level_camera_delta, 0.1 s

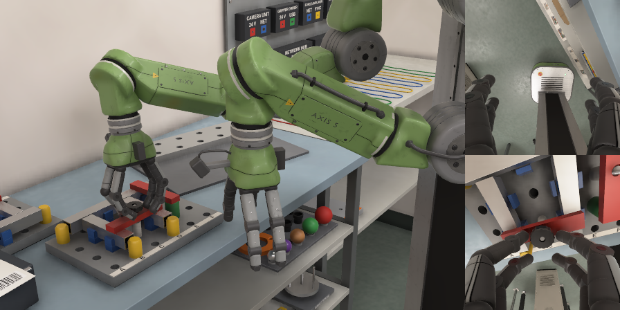R -187 514 1008, 9 99 -12, 81 -1 59, 36, tips 19 -26 147, 18 26 147, -18 21 146, -18 -22 146. L 22 452 793, 0 100 0, -26 0 96, 126, tips 18 74 147, 18 -74 147, -18 -74 147, -18 74 147. Base. Camera 606, -1 38 93, 100 2 0

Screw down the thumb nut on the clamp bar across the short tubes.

R500500500500500500502t500500500i500501500m500505501r500496500 L500500500 B500500500
